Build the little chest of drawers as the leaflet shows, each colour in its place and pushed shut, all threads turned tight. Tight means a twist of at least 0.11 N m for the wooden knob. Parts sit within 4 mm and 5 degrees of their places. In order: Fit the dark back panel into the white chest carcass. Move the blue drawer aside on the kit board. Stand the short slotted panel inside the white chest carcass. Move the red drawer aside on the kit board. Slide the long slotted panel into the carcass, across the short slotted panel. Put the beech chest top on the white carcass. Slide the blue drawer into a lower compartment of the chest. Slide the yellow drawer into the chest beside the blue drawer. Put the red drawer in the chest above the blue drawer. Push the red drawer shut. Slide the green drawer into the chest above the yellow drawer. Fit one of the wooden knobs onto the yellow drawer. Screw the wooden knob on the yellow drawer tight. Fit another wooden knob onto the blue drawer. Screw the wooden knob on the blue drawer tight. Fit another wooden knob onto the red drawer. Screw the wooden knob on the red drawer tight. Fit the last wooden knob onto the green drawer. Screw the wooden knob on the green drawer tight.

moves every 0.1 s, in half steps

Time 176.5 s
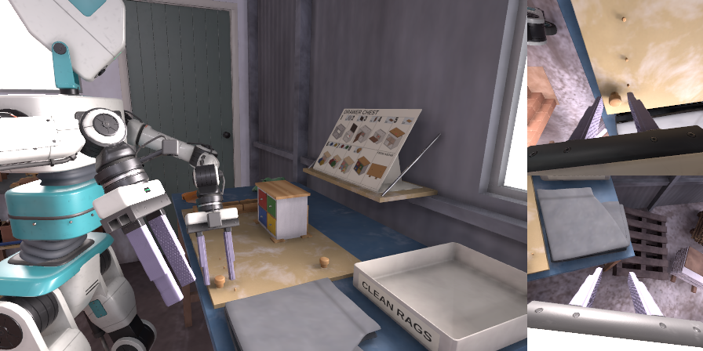C513 R468570350544588484495485401054e383512309 L472607415515591461594499535051e445545515

L500502500
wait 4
L500500500500500500495
hold
hold
L500492500
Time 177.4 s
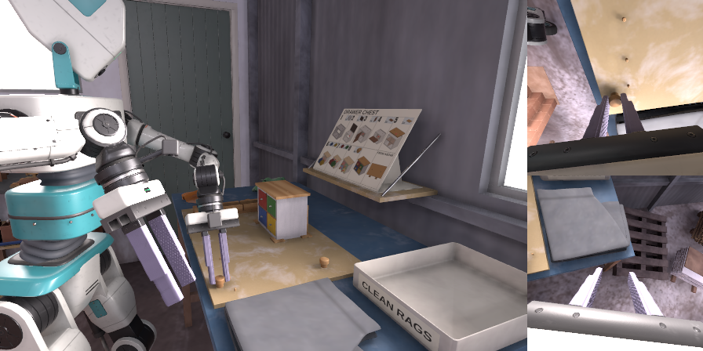C513 R468570350544588484495485401054e383512309 L472607415515591461594500535024e445546515

L500484500
L504476508502502494500
L508472522505506487500
L517476544507512475500
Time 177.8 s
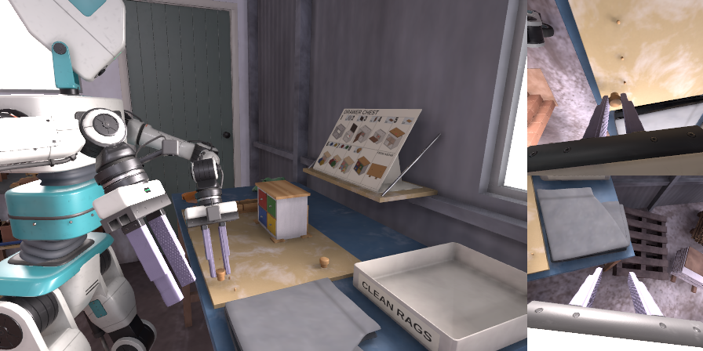C513 R468570350544588484495485401054e383512309 L473602417519591462594494533024e446543517

L525484563511516463500
L531494577517518455500e494478559
L536500587522520449500e490478561
L535502591526522447500e486482560
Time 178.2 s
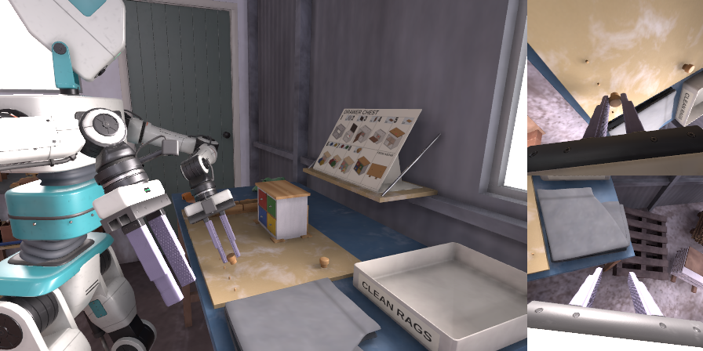C513 R468570350544588484495485401054e383512309 L478600431540586467592465520024e444539530

L534502593531520448500
L534500593532518449500
L535498591534516450500
L532498592538512451500
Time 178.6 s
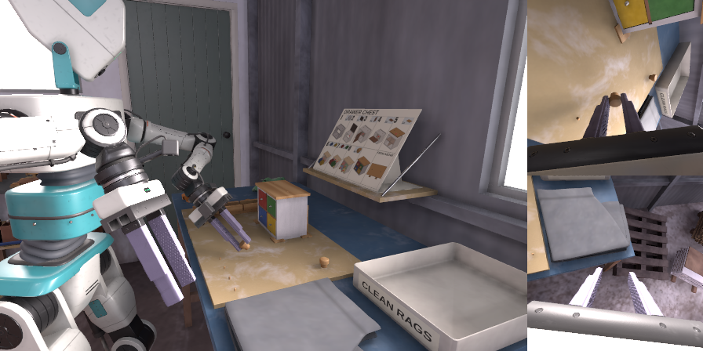C513 R468570350544588484495485401054e383512309 L485600452567571478571430494024e440537542

L532498592541510454500
L532496592543508455500e486498525
L531496593545506456500e487500520
L531496587542502459500e488506516
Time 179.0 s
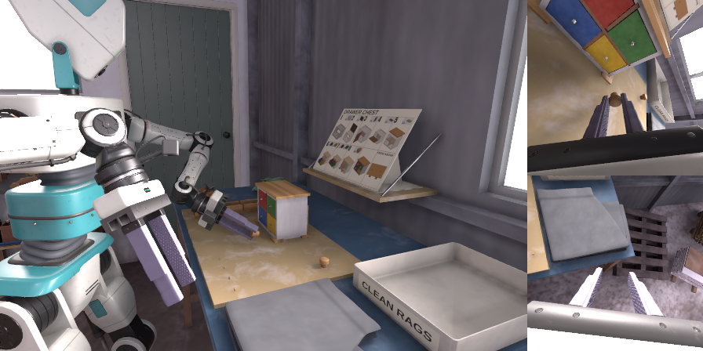C513 R468570350544588484495485401054e383512309 L492600472587548491542417464024e436537548

L531498577537500466500e490508510
L530500559530500475500e495502506
L526504541520500485500
L518504522509498492500
